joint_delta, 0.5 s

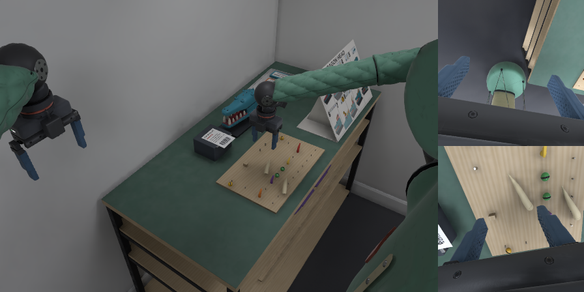R joints 62 77 -81 106 78 -74 -59, 655 -558 130, 0 0 -100, -100 1 0, 70. L joints 101 38 -88 100 100 -97 63, 783 115 498, 0 0 -100, 0 -100 0, 110. Torso joints 770. Base. Camera 153 374 1007, 46 -61 -65, -81 -58 -4

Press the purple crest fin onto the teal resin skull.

R443504476584434547590500 L500499500499500500500500 B500500500
